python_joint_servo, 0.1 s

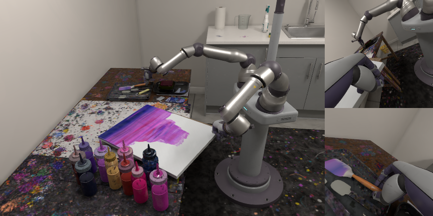R joints -2 67 54 -71 65 124, 745 -355 22, 23 -5 -97, 11 -99 7, 14, tips 17 35 137, 24 66 137, 6 65 138, -11 28 71. L joints 35 37 74 28 80 -123, 426 432 37, 4 -20 -98, -17 96 -20, 0, tips 17 -45 137, 23 -57 138, 5 -54 137, -11 -29 79. Camera 809 1423 845, -8 -86 -51, -99 13 -6
right.servo_j([-0.033, 1.164, 0.940, -1.238, 1.129, 2.157])
right.gripper.move(0.014)
right.move_thumb(0.017, 0.035, 0.137)
right.move_index(0.024, 0.066, 0.137)
right.move_middle(0.006, 0.065, 0.138)
right.move_ring(-0.011, 0.028, 0.071)
left.servo_j([0.603, 0.642, 1.296, 0.486, 1.403, -2.154])
left.gripper.move(0.000)
left.move_thumb(0.017, -0.045, 0.137)
left.move_index(0.023, -0.057, 0.138)
left.move_middle(0.005, -0.054, 0.137)
left.move_ring(-0.011, -0.029, 0.079)

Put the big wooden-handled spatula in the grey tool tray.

right.servo_j([-0.033, 1.163, 0.941, -1.238, 1.129, 2.159])
right.gripper.move(0.035)
right.move_thumb(0.016, 0.024, 0.136)
right.move_index(0.025, 0.077, 0.137)
right.move_middle(0.005, 0.079, 0.137)
right.move_ring(-0.011, 0.029, 0.081)
left.servo_j([0.594, 0.621, 1.346, 0.491, 1.372, -2.161])
left.move_thumb(0.017, -0.049, 0.135)
left.move_index(0.023, -0.053, 0.137)
left.move_ring(-0.011, -0.029, 0.078)
